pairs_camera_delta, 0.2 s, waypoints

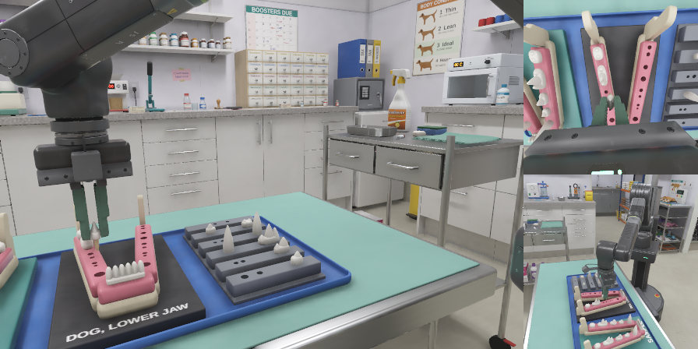R -235 76 490, 2 98 21, 87 -12 47, 12. Base. Camera 269, -2 -98 -21

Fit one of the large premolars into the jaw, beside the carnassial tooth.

position x=-7 y=+5 z=-3 rotation rx=-0.3 ry=-4.4 rz=-0.9 grip=-12 | base forward=+0 left=+0 turn_left=+0.0
